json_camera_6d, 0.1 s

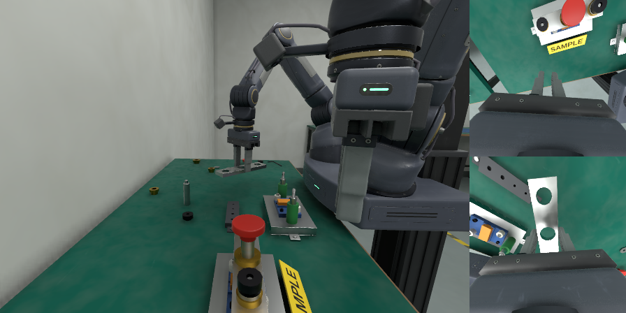R 25 33 738, -2 97 24, -61 -20 77, 41. L 114 47 225, -1 97 23, 37 -21 90, 15. Base. Camera 314, 1 -97 -23
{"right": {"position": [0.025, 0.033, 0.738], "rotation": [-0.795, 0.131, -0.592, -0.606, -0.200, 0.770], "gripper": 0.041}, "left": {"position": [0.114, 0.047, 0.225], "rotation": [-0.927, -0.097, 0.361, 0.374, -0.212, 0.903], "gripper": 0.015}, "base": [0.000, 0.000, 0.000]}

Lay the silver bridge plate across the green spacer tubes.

{"right": {"position": [0.047, 0.027, 0.711], "rotation": [-0.691, 0.166, -0.704, -0.723, -0.170, 0.669], "gripper": 0.032}, "left": {"position": [0.114, 0.047, 0.225], "rotation": [-0.927, -0.097, 0.361, 0.374, -0.211, 0.903], "gripper": 0.015}, "base": [0.000, 0.000, 0.000]}
